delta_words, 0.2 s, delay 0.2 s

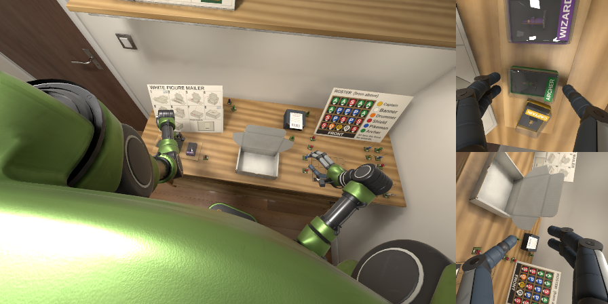R 365 704 254, -42 56 72, -23 -83 51, 50, tips 0 -34 146, 12 33 146, -12 33 147. L -317 957 452, 2 99 10, -19 10 -98, 101, tips 0 59 146, 12 -58 146, -12 -58 147. Base. Head 22 67. Camera 999, 0 92 39, 100 0 0

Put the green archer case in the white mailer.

R near 1 open 1t500500500i500500500m500500500 L down 14 tipnear 1 close 17t500492501i500505500m500505500 B500500500
